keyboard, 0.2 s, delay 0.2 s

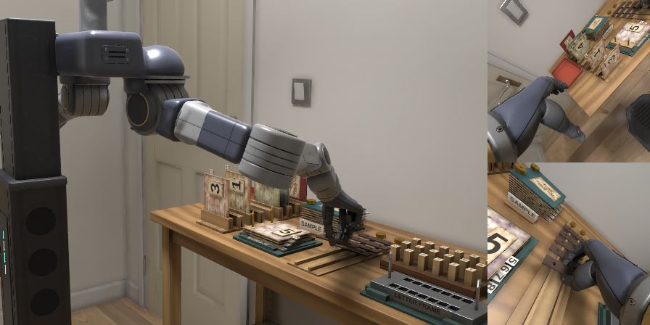R 231 400 1225, 2 100 2, 76 -3 65, 17, tips 15 30 124, 24 62 126, 6 63 126, -10 40 61, -21 40 55. L -266 184 1585, -10 99 -7, -92 -12 -37, 96, tips 15 12 123, 21 -106 124, 4 -106 125, -13 -107 122, -28 -104 102. Base. Camera 443, 0 18 98, 100 -2 0

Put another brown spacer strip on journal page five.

R> a22 r17 w21 q11 x15 ring 0 1 -2 little 0 1 -1
